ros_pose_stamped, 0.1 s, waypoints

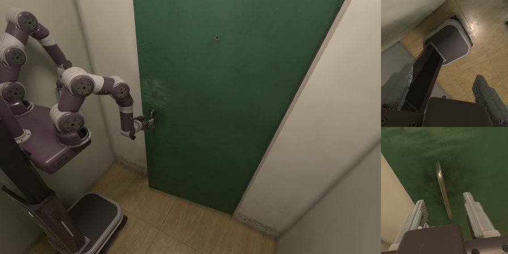R 495 -263 1015, 94 9 -34, 9 -100 0, 58. L 321 196 1093, -22 -1 -97, 68 -72 -15, 94. Camera -316 -866 1850, 70 26 -66, 42 -90 9
right_pose: {position: {x: 0.4953, y: -0.2627, z: 1.0149}, orientation: {x: -0.818, y: -0.036, z: -0.574, w: 0.028}}
right_gripper: {position: 0.0580}
left_pose: {position: {x: 0.3210, y: 0.1957, z: 1.0925}, orientation: {x: -0.920, y: -0.374, z: 0.107, w: 0.036}}
left_gripper: {position: 0.0940}

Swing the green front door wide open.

right_pose: {position: {x: 0.5395, y: -0.2551, z: 0.9800}, orientation: {x: -0.820, y: -0.037, z: -0.570, w: 0.025}}
right_gripper: {position: 0.0572}
left_pose: {position: {x: 0.3208, y: 0.1958, z: 1.0925}, orientation: {x: -0.921, y: -0.373, z: 0.106, w: 0.036}}
